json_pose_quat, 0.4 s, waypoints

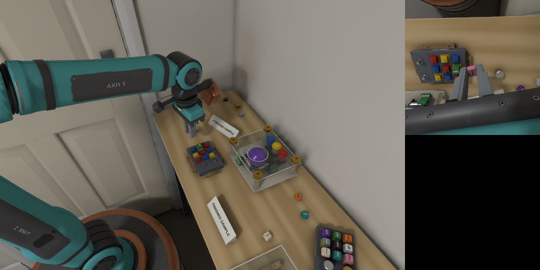R 481 40 71, 0 0 -100, 1 100 0, 16. Camera 212 -483 632, 36 61 -70, 82 -57 -7
{"arm": {"position": [0.481, 0.040, 0.071], "rotation": [0.001, -0.005, -1.000, -0.001], "gripper": 0.016}}

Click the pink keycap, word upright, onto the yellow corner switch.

{"arm": {"position": [0.488, -0.011, 0.068], "rotation": [0.000, 0.419, -0.908, 0.000], "gripper": 0.000}}
